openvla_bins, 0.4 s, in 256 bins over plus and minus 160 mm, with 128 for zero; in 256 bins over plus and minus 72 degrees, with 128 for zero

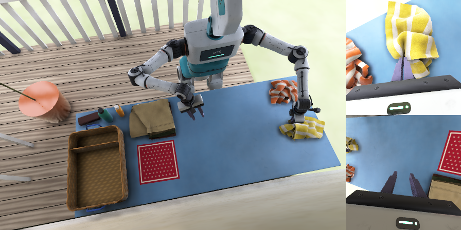R 147 7 1111, 38 47 80, -91 33 24, 44. L 819 38 1306, 31 38 87, -10 92 -37, 4. Base. Camera 1296, -3 -37 -93

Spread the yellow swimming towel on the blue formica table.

110 132 131 123 124 112 88 82 145 120 128 121 126 0 128 128 128
